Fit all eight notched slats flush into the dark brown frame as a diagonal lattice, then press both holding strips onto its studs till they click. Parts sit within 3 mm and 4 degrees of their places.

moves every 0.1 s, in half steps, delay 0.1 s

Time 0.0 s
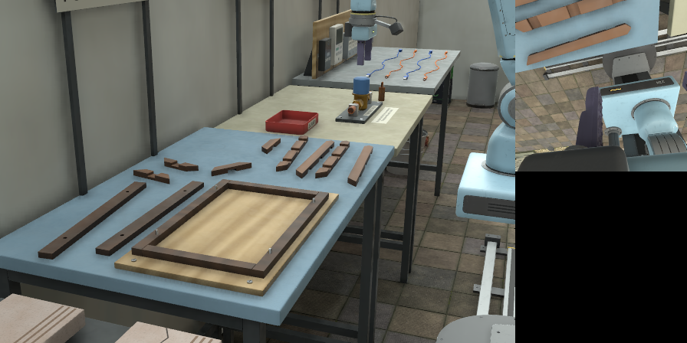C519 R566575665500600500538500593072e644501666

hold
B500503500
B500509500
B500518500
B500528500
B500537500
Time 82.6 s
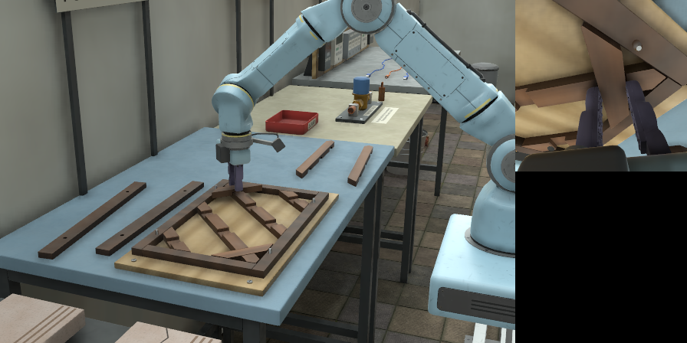C519 R487629582500600500461500592023e552531568

hold
hold
hold
R500500500500500500510
R500500500500500500509
hold
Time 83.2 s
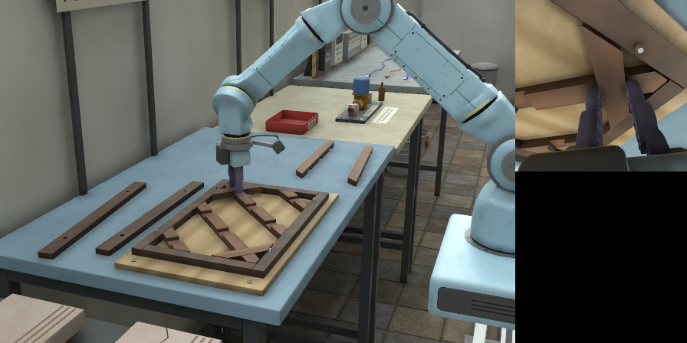C519 R487629582500600500461500592026e552531568

hold
hold
R502496499
R500490500
R497490507
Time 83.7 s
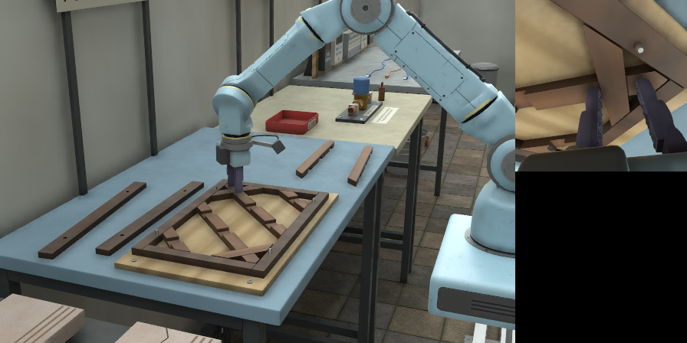C519 R488629582500600500461500592032e552531568

R494494513
R491498520
R491502520
R496508512
R498510504
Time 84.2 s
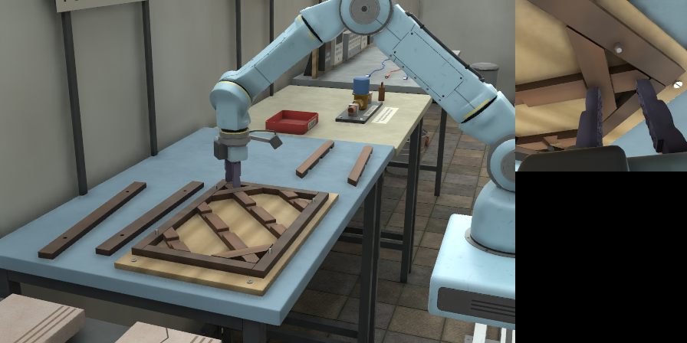C519 R486628586500600500461500592032e551532570

R498510501
R500508500
hold
R500502500
R500492500
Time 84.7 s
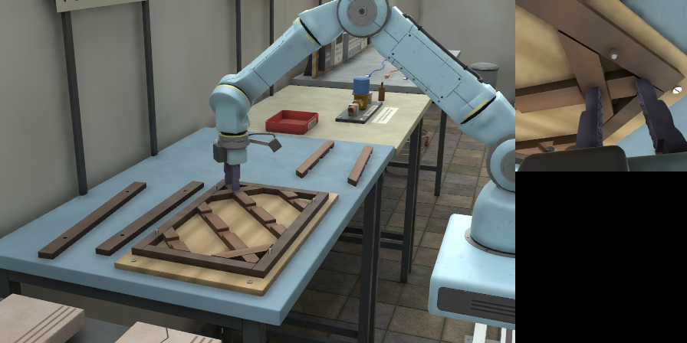C519 R486630586500600500461500592032e551533570

R503480501
R507468507500496500500
R517462520500492500508
R541468542500482500500
R563478562500472500500
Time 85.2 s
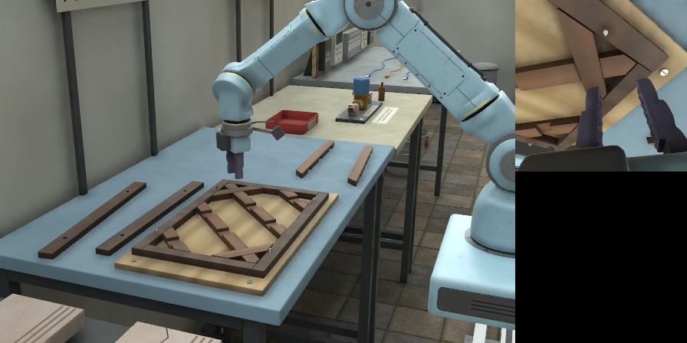C519 R490622591500600501454500589040e557528573

R576490575500468500500
R582496583500464500500
R583498585500464500500
R586500585499464498500
R584500584499464498500
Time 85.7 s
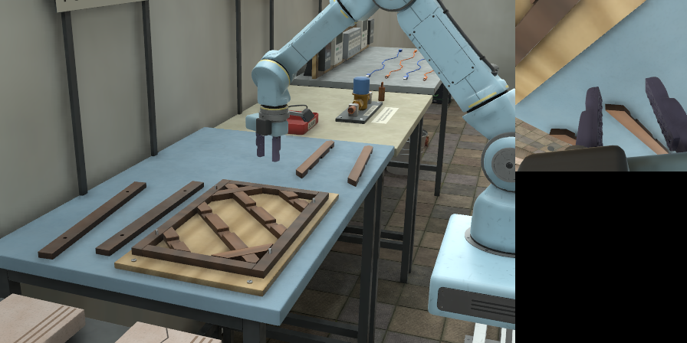C519 R513620613500600501427500569040e572522585

R582500583500464500500
R580500580500464500500
R571504571499468498500
R557508559500474500500
R545512545500480500500
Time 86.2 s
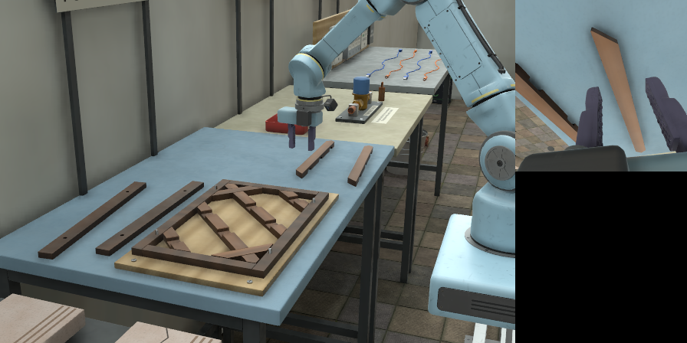C519 R533621634500600500410500543040e585521597

R530514528500488500500
R514514515500494500500
R506508506
hold
hold
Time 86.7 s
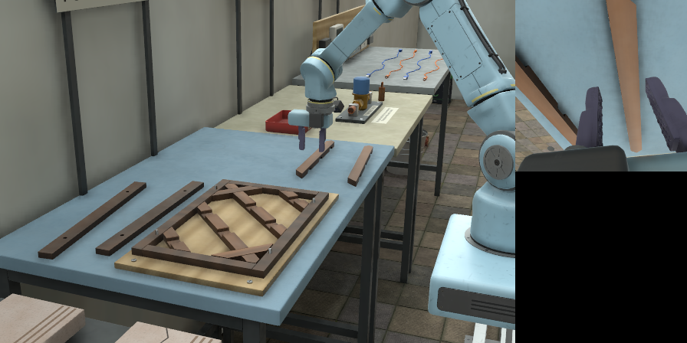C519 R537624638500600500407500537040e587522600

R500508522
R501516542
R504522550
R503522546
R501526535
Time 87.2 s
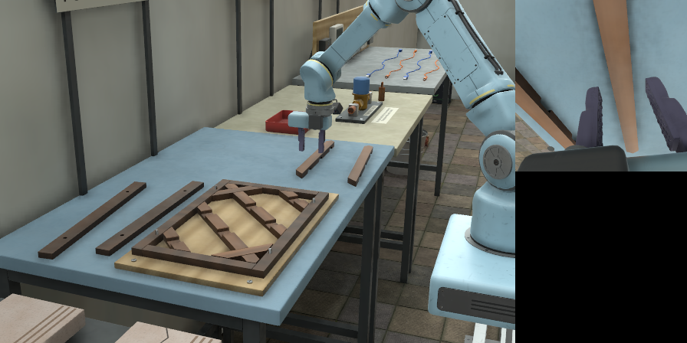C519 R537628648500600500407500537040e586527606

R500530522
R500528512500500500500
R500524504
R500516500
R499510498
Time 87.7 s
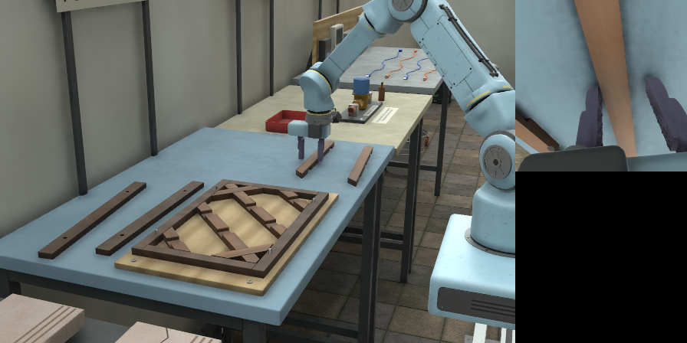C519 R537635651500600500407500537040e585532610

hold
R502502499
R502500499500500500460
hold
hold
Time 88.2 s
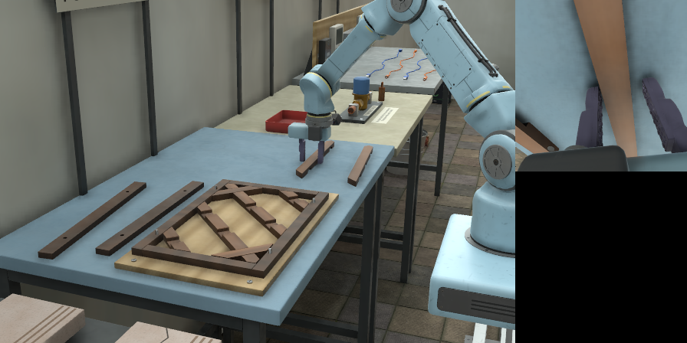C519 R538636651500600500407500537027e584532610

hold
hold
hold
hold
hold
R500470500
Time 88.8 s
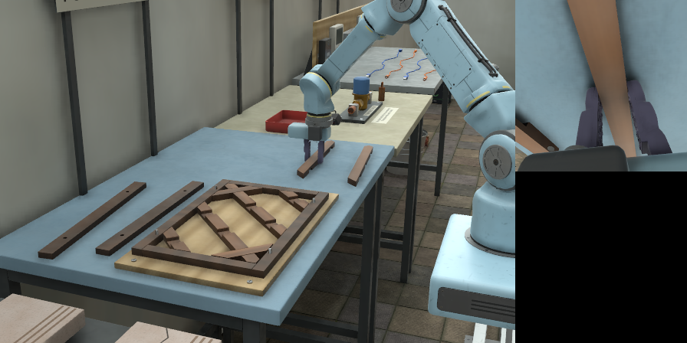C519 R538635651500600500407500537023e584532610

R498442497
R490430480500504500500
R477440457500512500500
R460458426500518500500
R448478400500524500500
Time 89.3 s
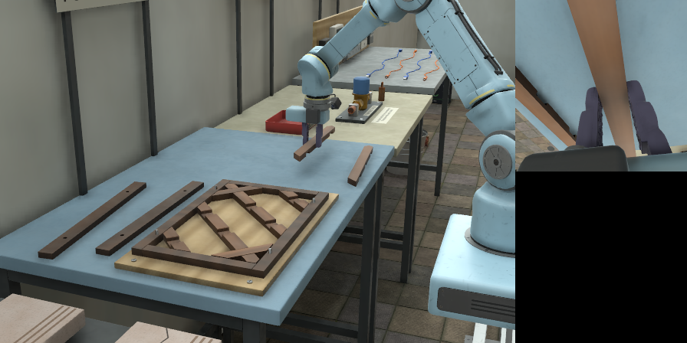C519 R534621644500600500410500543023e585523600

R442492387500528500500
R442498383500528500500
R441502386500526500500e456488435
R440504384499528498500
R442502383500528500500
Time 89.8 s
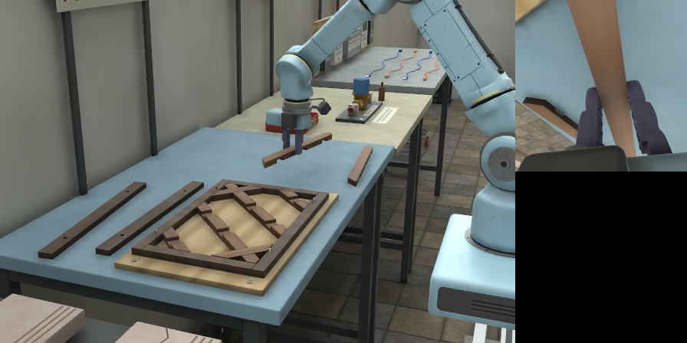C519 R518620613500600500424500565023e574519583

R442502383500528500500
R441502386500528500500
R440502384500528500500
R443502389500528500500
R446504394500526500500
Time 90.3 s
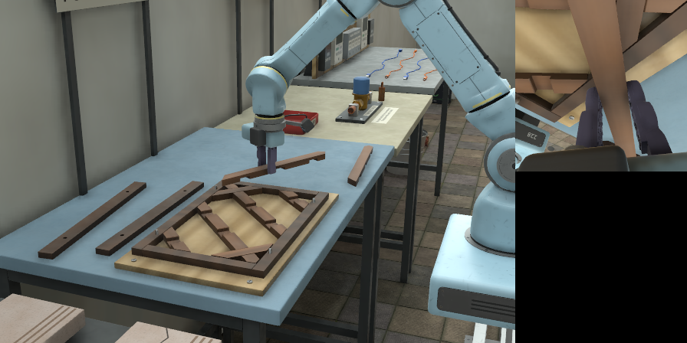C519 R502620581500600500444500583023e564520566

R450506404500522500500
R460508419500520500500
R468516440498516501500
R477524457498510501500
R489526479
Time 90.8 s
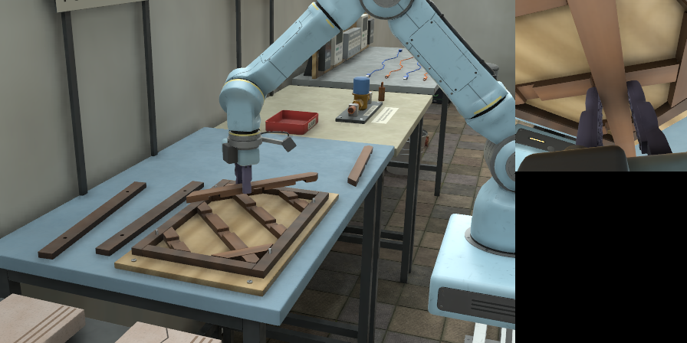C519 R491624558500600499460501592023e555525556

R497522492500502500500
R500512500
R501504502
hold
hold
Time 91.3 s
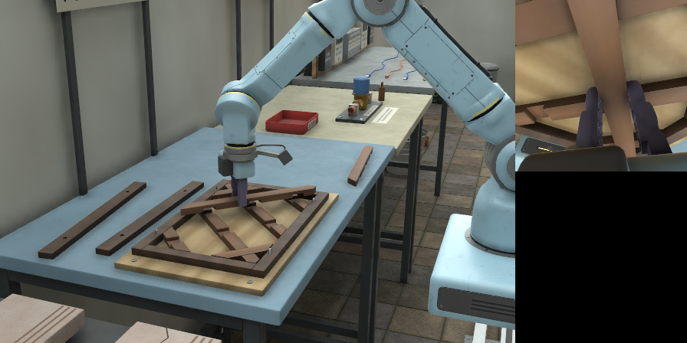C519 R490627557500600499462501592023e554526555

R500500500
R500504500503500501500
R500508500
R502510499
R502510499
R500510500
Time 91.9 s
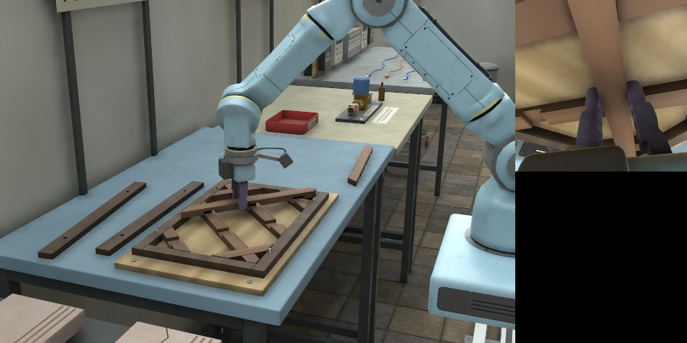C519 R490629557500600500462500592023e553527555

R500510500
R500510500
R500510500
R500510500
R500508500
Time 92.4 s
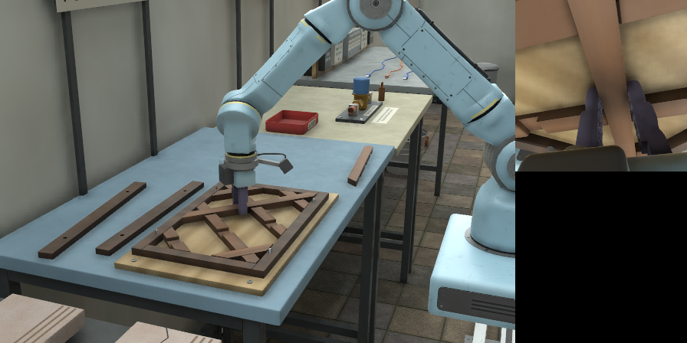C519 R490632557500600500462500592023e551528555

R500504500
R500504500
hold
hold
R500500500
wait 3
R500500500500500500510
R500500500500500500509
hold
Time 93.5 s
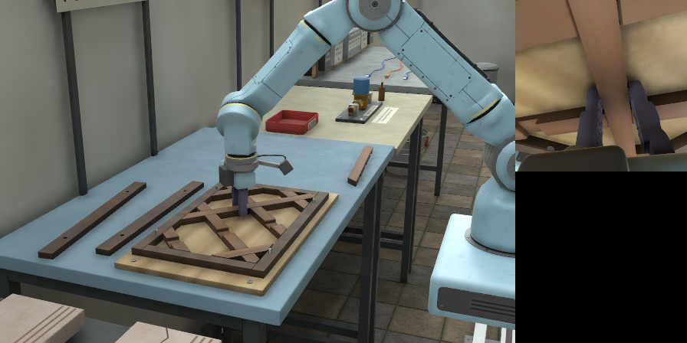C519 R490633557500600500462500592034e551528555

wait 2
R502500499
R501494497
R501480497
R503468501500502500500
R507460507500506500500
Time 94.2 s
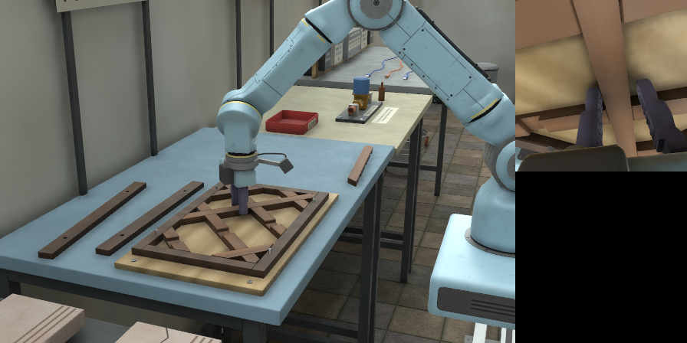C519 R490630556500600500462500592032e553526555

R517460522500514500508
R533466548500532500500
R549476573500548500500
R559490588500556500500
R564496592500560500500
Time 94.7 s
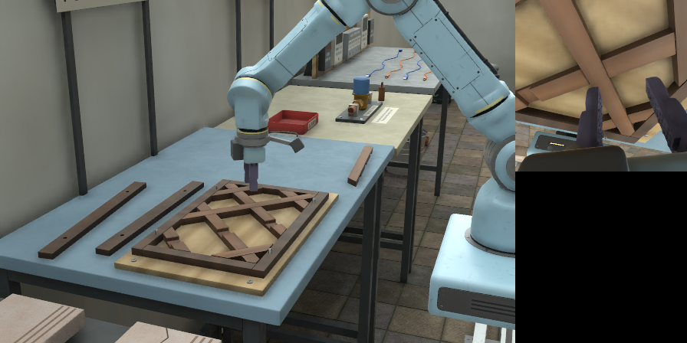C519 R499621569500600500490500599040e563519558

R564500592500562500500
R565500594500562500500
R563500595500562500500
R564500592500560500500
R564500592500560500500
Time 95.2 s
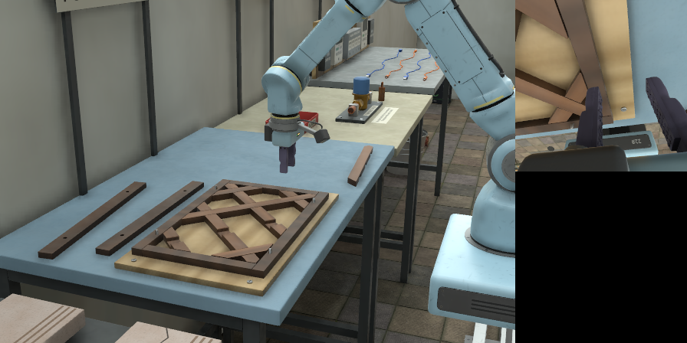C519 R517621594500600500547500588040e570515566

R564498592500560500500
R564498592500560500500
R564500592500562500500
R564500592500560500500
R564500592500560500500
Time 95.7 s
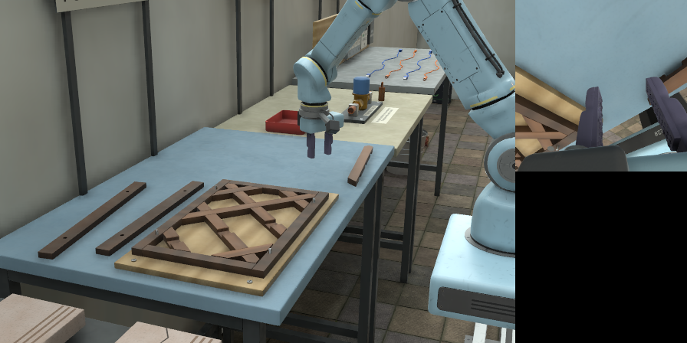C519 R534621620499600500588501547040e574516575

R564500592500562500500
R560502590499560498500
R559502588500556500500
R554504577502550499500
R544506562500542500500
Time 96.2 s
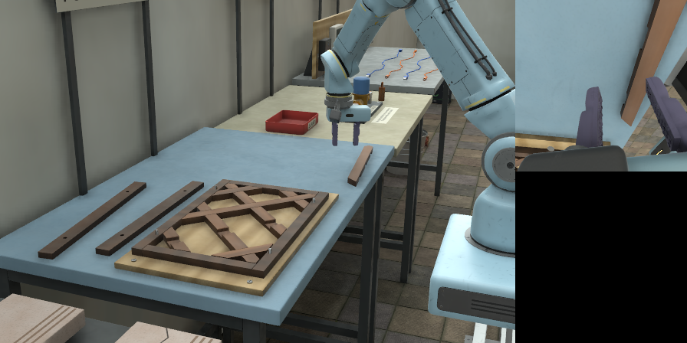C519 R551621645499600500600501492040e575520587

R533512548500532500500
R522516531500520500500
R511514517502510499500
hold
hold
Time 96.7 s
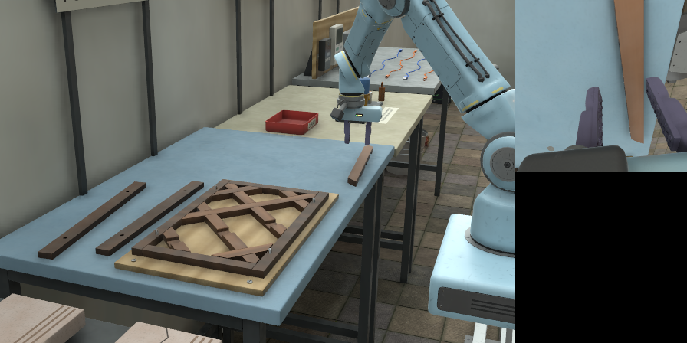C519 R558624655500600500596500470040e574524592

R500500500
hold
R505506497498500501500
R517518494
R525530491
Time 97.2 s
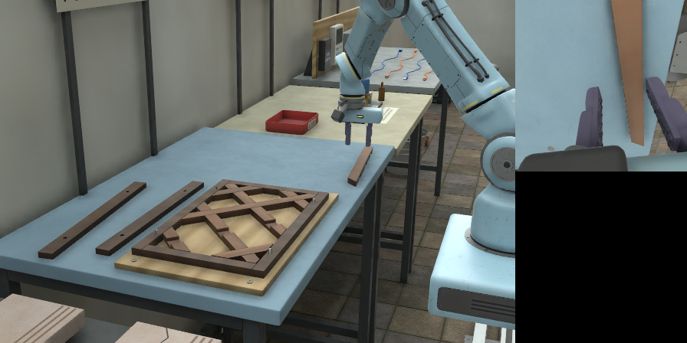C519 R560626654499600500595501470040e574524593

R523534492
R516534495
R508530497
R502522499
R500514500
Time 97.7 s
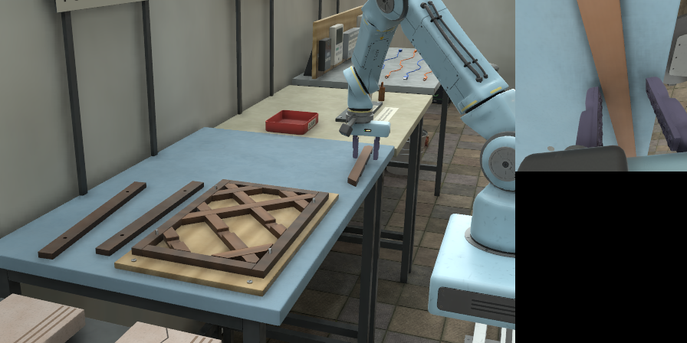C519 R563634653499600500596501471040e574526596

R498508501
R500504500
hold
R500500500
R498500501498502501460
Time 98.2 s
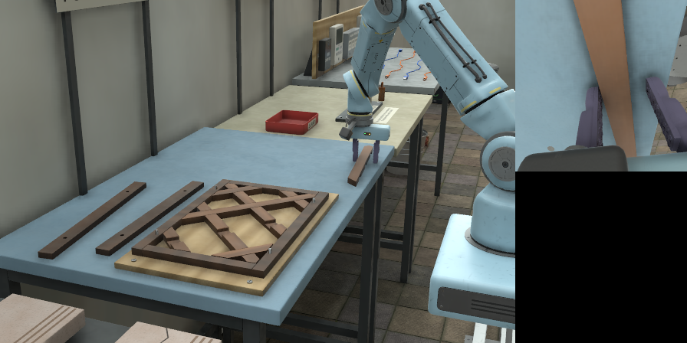C519 R563636653499600500596501471040e574527597

hold
R500500500500500500500
hold
hold
hold
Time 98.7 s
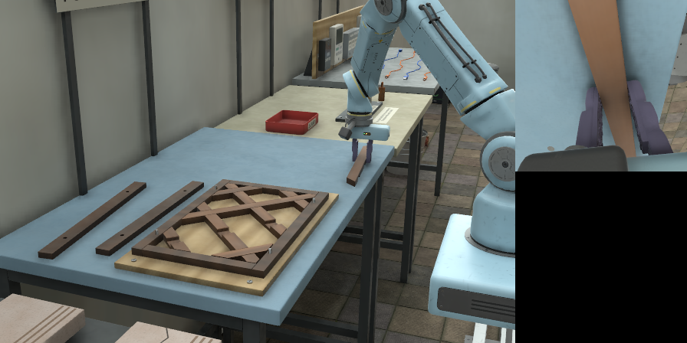C519 R563636653499600499595501470024e574527597

hold
hold
R501472502
R499444498500498500500
R489432483500492500500
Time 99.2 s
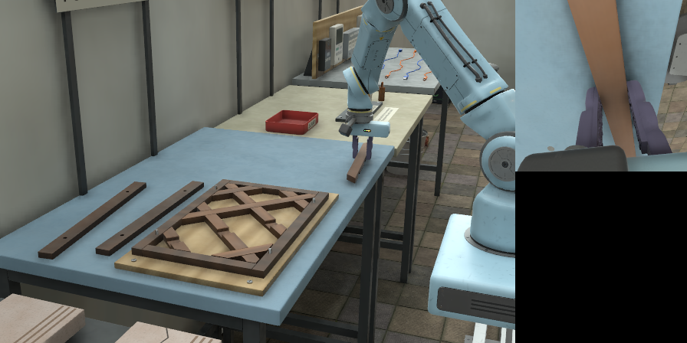C519 R563630653499600499596501471023e576524594

R475438464500482500500
R456454435500468500500
R441474412500456500500
R431490399500450500500
R430498398500448500500
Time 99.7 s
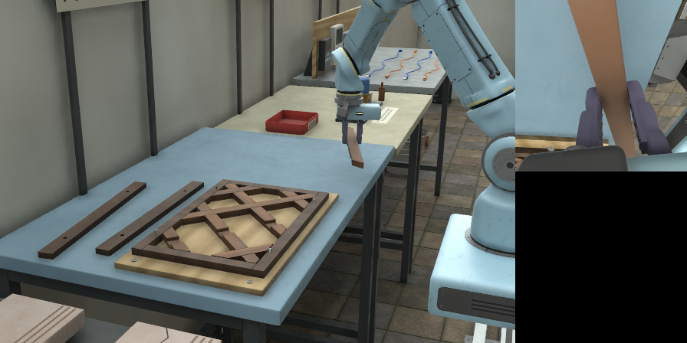C519 R550619634499600500600501503023e578515579

R431502397500448500500
R431502397500448500500
R430502398500448500500
R429502396500448500500
R429502396500448500500
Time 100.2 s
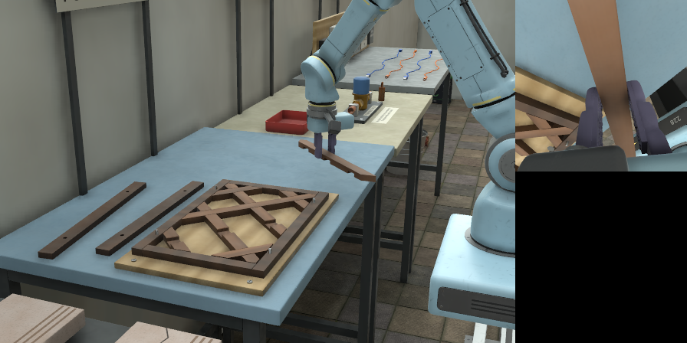C519 R531620605499600500586501551023e575512566

R430500398500448500500
R430500398499448498500
R430502395499448498500
R430502395500448500500
R429502396498446501500
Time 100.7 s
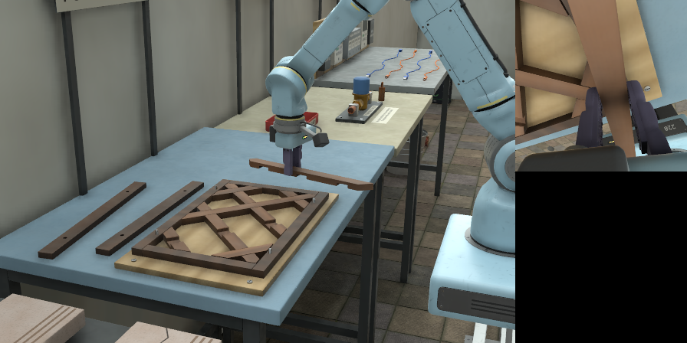C519 R512620576500600500550500586023e568515556

R429502396498446501500
R430502398500448500500
R431502397500448500500e461528458
R430502395500448500500e459532458
R434502400500450500500
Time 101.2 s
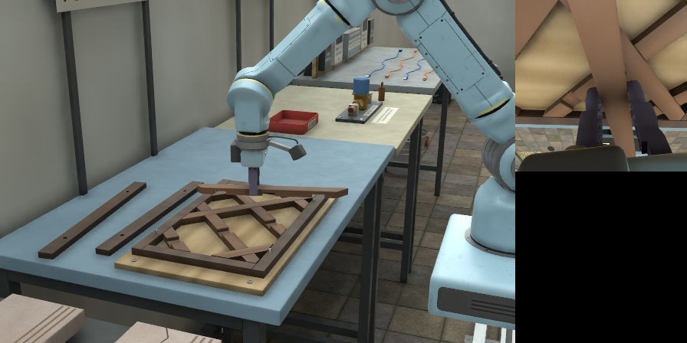C519 R492621548501600500501500600023e558522546

R438502407500454500500
R445506419498460501500
R454510432498466501500
R466516451500474500500
R475522464500482500500
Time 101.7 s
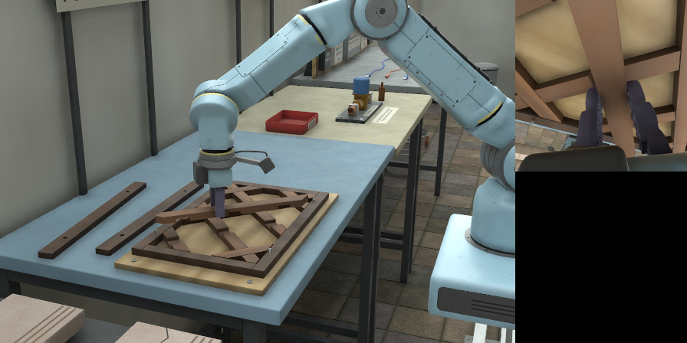C519 R479623527501600500466500594023e548532539

R487524480500490500500
R497522495
R501514502
hold
hold
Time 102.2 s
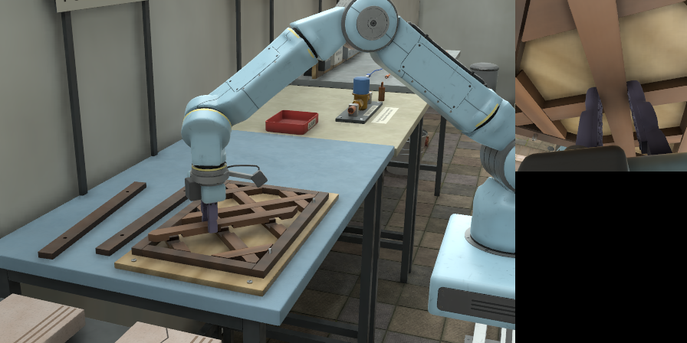C519 R477627525501600500462500592023e545535538

hold
R502500499
R502504499
R501508497
R502510499
R502510499
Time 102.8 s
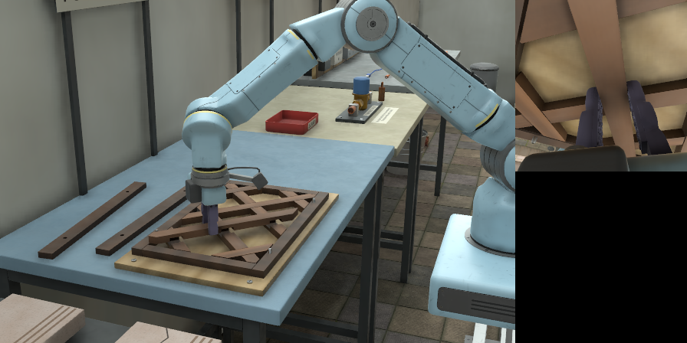C519 R477629524501600500462500592023e545535538

R500510500
R500510500
R500510500
R500510500
R500512500
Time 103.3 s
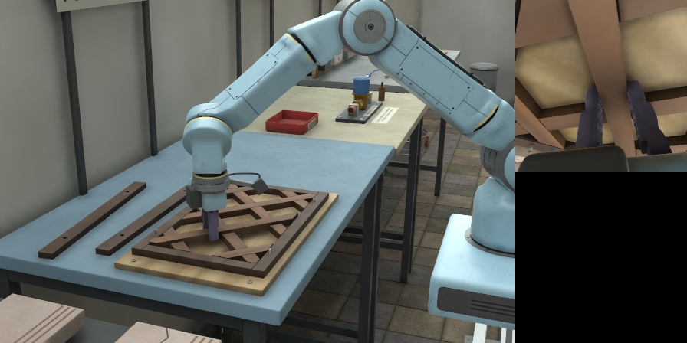C519 R477632524501600500462500592023e544537538

R500508500
hold
hold
R500502500500500500510
R500502500500500500509
hold
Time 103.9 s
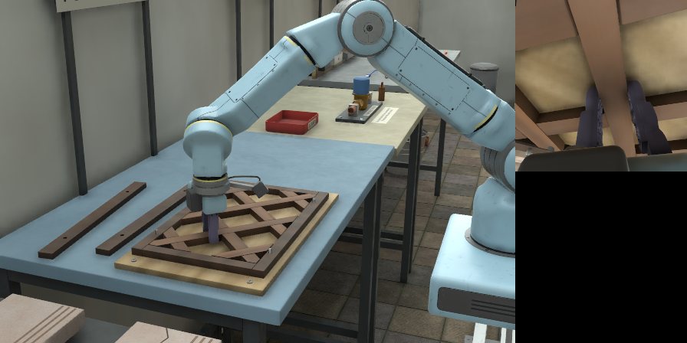C519 R477633524501600500461500592031e543537538

hold
R502498499
R501496497
R501488497
R501478497
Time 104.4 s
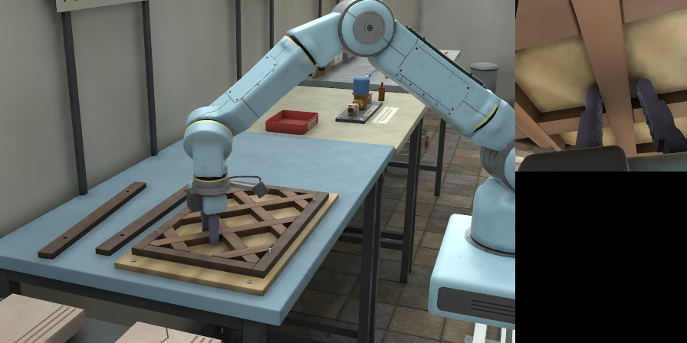C519 R477632524501600500462500592032e544536537

R500466500500498500500
R494458506499494498500
R483460522499484498514
R469470541500468500500
R458482557500454500500
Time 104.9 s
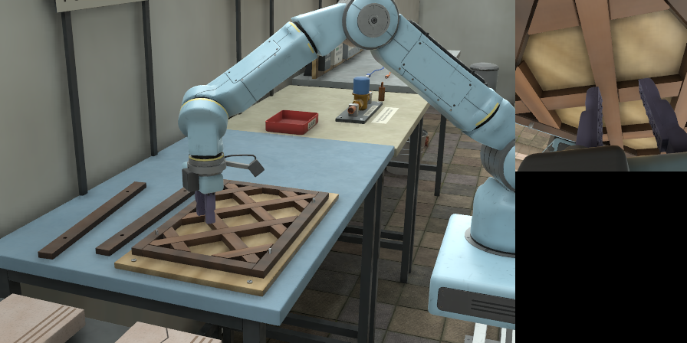C519 R474622528501600500449500586045e545535541

R450492567498446501500
R450500570498444501500
R452504566500446500500
R458506557500452500500
R465508549498460501500
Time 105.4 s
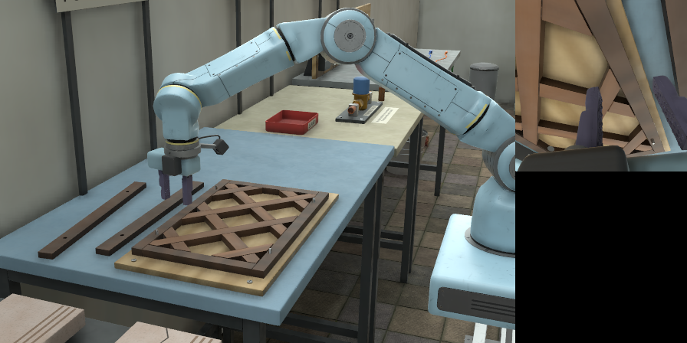C519 R461621546501600500414501551046e537545553

R475512535498472501500
R485516521500482500500
R492514510500490500500
hold
hold
